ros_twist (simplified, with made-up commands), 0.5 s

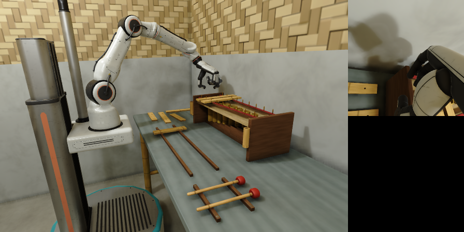R 739 163 211, -1 1 -100, 89 -45 -1, 29, tips 23 31 155, 23 102 157, 9 62 105, -14 57 94, -30 56 84. Base. Camera 111 -1031 434, 28 91 -29, 95 -31 -4

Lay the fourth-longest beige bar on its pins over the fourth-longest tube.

twist: {linear: {x: -0.024, y: 0.178, z: -0.045}, angular: {x: 0.00, y: -0.01, z: 1.09}}
gripper: {position: 0.029}
thumb: {thumb_x: 0.000, thumb_y: 0.000, thumb_z: 0.000}
index: {index_x: 0.000, index_y: 0.000, index_z: 0.000}
middle: {middle_x: 0.000, middle_y: 0.000, middle_z: 0.000}
ring: {ring_x: 0.000, ring_y: 0.000, ring_z: 0.000}
little: {little_x: 0.000, little_y: 0.000, little_z: 0.000}
cmd_vel: {linear: {x: 0.000, y: 0.000}, angular: {z: 0.000}}
